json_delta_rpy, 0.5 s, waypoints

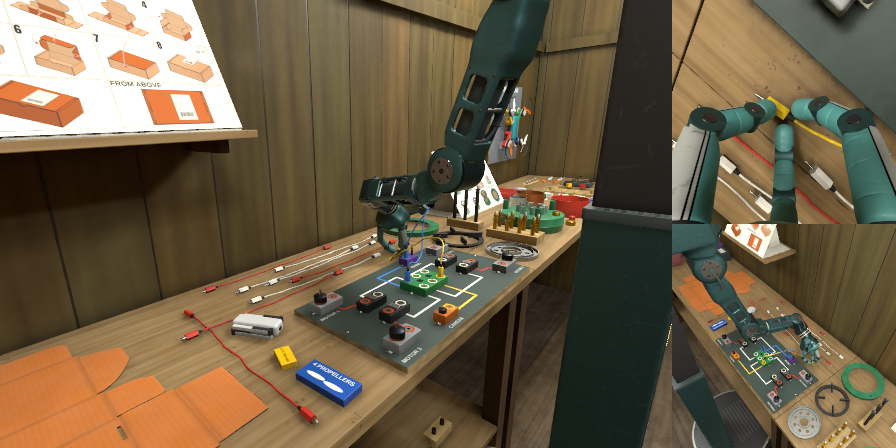R 455 -197 19, 5 -34 -94, -12 93 -34, 17, tips 0 -17 152, 15 9 153, -15 9 153. Base. Camera -174 689 396, 69 -68 -27, -71 -70 -3

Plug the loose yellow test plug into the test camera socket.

{"arm": {"position": {"x": 1.6, "y": -12.0, "z": -5.0}, "rotation": {"roll": 0.3, "pitch": 0.1, "yaw": 0.0}, "grip": 0.07, "thumb": {"thumb_x": 0.0, "thumb_y": -0.9, "thumb_z": 0.5}, "index": {"index_x": -4.0, "index_y": -2.5, "index_z": 0.0}, "middle": {"middle_x": 5.0, "middle_y": -3.0, "middle_z": 0.0}}}
